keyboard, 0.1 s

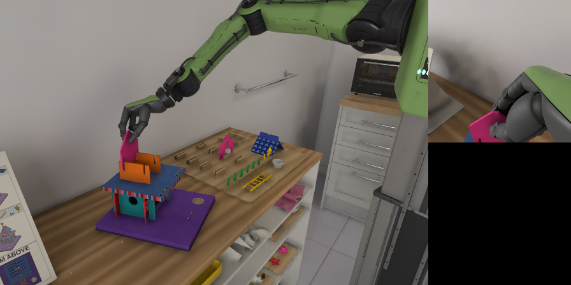R -222 328 785, -23 79 -56, -95 -6 30, 0, tips 15 39 124, 23 53 125, 7 53 125, -10 43 56. Base. Camera 1439, 1 39 92, 100 -3 0

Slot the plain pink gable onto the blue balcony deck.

> d1 r2
